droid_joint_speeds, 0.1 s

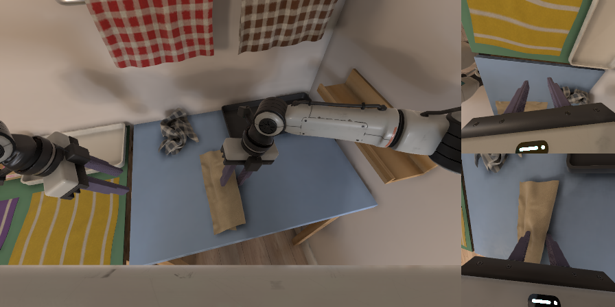R joints 69 25 -93 95 80 -65 -123, 410 -4 34, -7 30 -95, 19 -93 -31, 42. L joints 88 83 -110 126 81 -52 -17, 377 288 99, 21 -29 -93, 86 51 4, 50. Torso joints 377. Base. Head 0 56. Camera 141 0 574, 56 0 -83, 0 -100 0

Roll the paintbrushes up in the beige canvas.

[0.01, 0.04, 0.01, 0.03, 0.01, -0.01, -0.01, 0.64, 0.00, 0.00, 0.00, 0.00, 0.00, 0.00, 0.00, 0.61, 0.000, 0.000, 0.000, 0.00, 0.00, 0.00]
